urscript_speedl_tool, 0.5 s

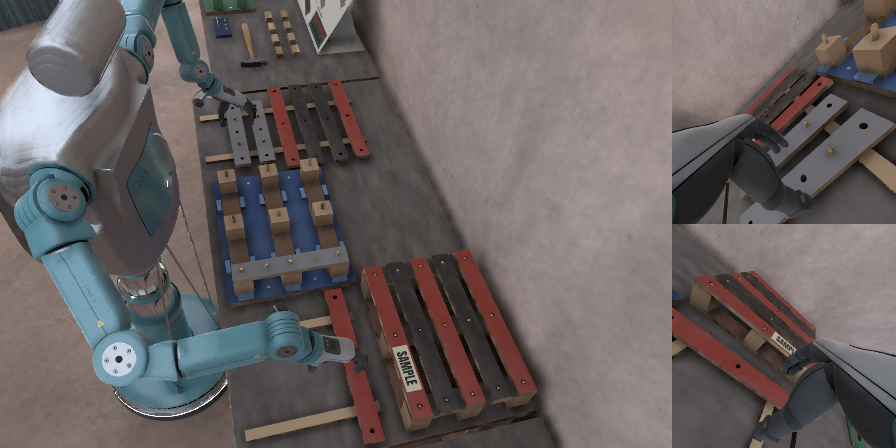R 50 1098 489, 0 100 0, 99 0 14, 82, tips 15 -2 125, 21 95 126, 4 95 126. L -263 1173 1351, 0 100 0, -97 0 -23, 74, tips 15 -2 124, 22 -91 126, 4 -91 126. Base. Camera 1245, 4 78 63, 100 -5 0

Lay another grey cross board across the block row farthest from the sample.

speedl(in_tool([0.000, 0.000, 0.000, 0.00, 0.00, 0.00]), a=5) # right
rq_move(36) # right
set_thumb([0.000, 0.000, 0.000]) # right
set_index([0.000, 0.000, 0.000]) # right
set_middle([0.000, 0.000, 0.000]) # right
speedl(in_tool([-0.007, 0.002, 0.026, 0.00, 0.00, -0.02]), a=5) # left
rq_move(63) # left
set_thumb([0.000, -0.006, 0.001]) # left
set_index([0.000, 0.000, 0.000]) # left
set_middle([0.000, 0.002, 0.000]) # left
set_base([0.000, 0.000, 0.000])
